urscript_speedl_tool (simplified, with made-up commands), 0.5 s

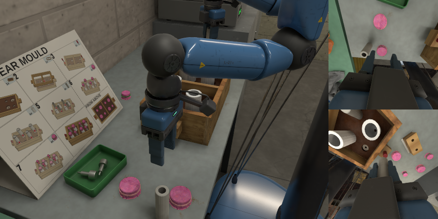R 175 369 1034, 0 100 1, -46 0 89, 29. L -2 413 456, 0 100 1, 44 0 90, 47. Base. Camera 555, 0 55 83, 100 0 0

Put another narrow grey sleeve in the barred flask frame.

right: speedl(in_tool([0.057, -0.138, 0.119, -0.01, 0.00, -0.34]), a=5)
right: rq_move(184)
left: speedl(in_tool([-0.052, -0.119, 0.032, 0.01, 0.00, -0.38]), a=5)
left: rq_move(128)
set_base([0.000, 0.000, 0.000])
